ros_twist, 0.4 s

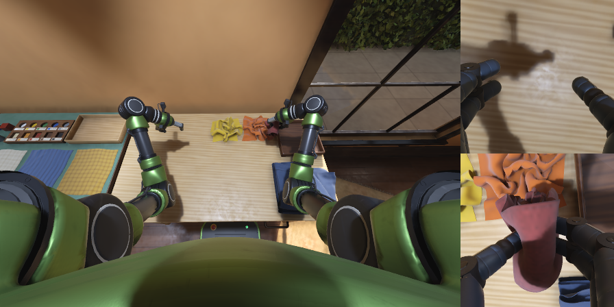R 611 -238 975, 29 14 -95, -3 -99 -15, 16, tips 0 -17 144, 12 17 146, -12 17 145. L 584 297 981, 31 0 -95, 0 -100 0, 71, tips 0 44 146, 12 -44 147, -12 -44 147. Base. Head 0 62. Camera 99 0 1625, 47 0 -88, 0 -100 0

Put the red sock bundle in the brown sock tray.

right_twist: {linear: {x: 0.031, y: -0.166, z: -0.035}, angular: {x: -0.02, y: 0.05, z: 0.04}}
right_gripper: {position: 0.002}
right_thumb: {thumb_x: 0.000, thumb_y: 0.000, thumb_z: 0.000}
right_index: {index_x: 0.000, index_y: 0.000, index_z: 0.000}
right_middle: {middle_x: 0.000, middle_y: 0.000, middle_z: 0.000}
left_twist: {linear: {x: 0.000, y: -0.001, z: 0.000}, angular: {x: 0.00, y: 0.00, z: 0.00}}
left_gripper: {position: 0.072}
left_thumb: {thumb_x: 0.000, thumb_y: 0.000, thumb_z: 0.000}
left_index: {index_x: 0.000, index_y: 0.000, index_z: 0.000}
left_middle: {middle_x: 0.000, middle_y: 0.000, middle_z: 0.000}
cmd_vel: {linear: {x: 0.000, y: 0.000}, angular: {z: 0.000}}
head: {pan: 0.00, tilt: 0.00}
